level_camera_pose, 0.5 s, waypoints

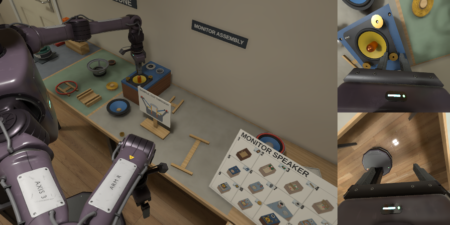R -85 787 362, 0 100 0, 45 0 -89, 110. L -159 832 1159, 0 100 -1, -43 0 90, 32. Base. Camera 979, 1 71 70, 100 -2 0
R479697340500600500545500411110 L460708540500600499457500590032 B500500500

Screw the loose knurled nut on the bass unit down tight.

L460708540500600500400500507015
